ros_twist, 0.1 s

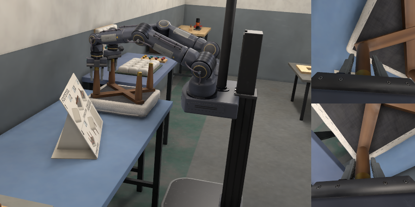R 666 -154 187, 0 0 -100, 46 89 0, 37. L 665 95 185, 0 0 -100, -92 -39 0, 45. Base. Camera -107 1960 734, 21 -92 -32, -97 -24 6

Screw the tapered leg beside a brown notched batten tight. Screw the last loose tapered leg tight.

right_twist: {linear: {x: 0.000, y: 0.000, z: 0.000}, angular: {x: 0.00, y: 0.00, z: 0.00}}
right_gripper: {position: 0.019}
left_twist: {linear: {x: 0.000, y: 0.000, z: 0.000}, angular: {x: 0.00, y: 0.00, z: 0.00}}
left_gripper: {position: 0.018}
cmd_vel: {linear: {x: 0.000, y: 0.000}, angular: {z: 0.00}}
